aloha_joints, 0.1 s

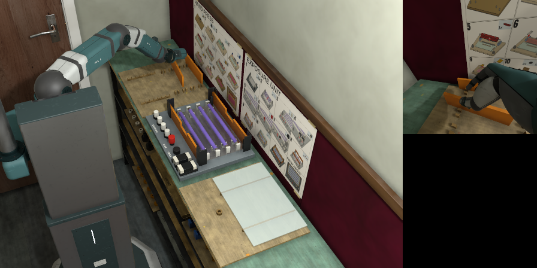R joints 51 83 54 -12 58, 592 -594 927, 70 -4 -72, -6 -100 0, 12, tips 15 27 124, 16 66 125, 6 44 74. Torso joints 811. Base. Camera -1240 26 2225, 68 -28 -68, -38 -93 0
[0.883, 1.449, 0.943, -0.207, 1.016, 0.13, 0.015, 0.027, 0.124, 0.016, 0.066, 0.125, 0.006, 0.044, 0.074, 0.811, 0.000, 0.000, 0.000]

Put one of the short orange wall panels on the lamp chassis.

[0.883, 1.450, 0.941, -0.206, 1.015, 0.13, 0.015, 0.027, 0.124, 0.015, 0.066, 0.125, 0.006, 0.043, 0.074, 0.811, -0.003, 0.000, -0.008]
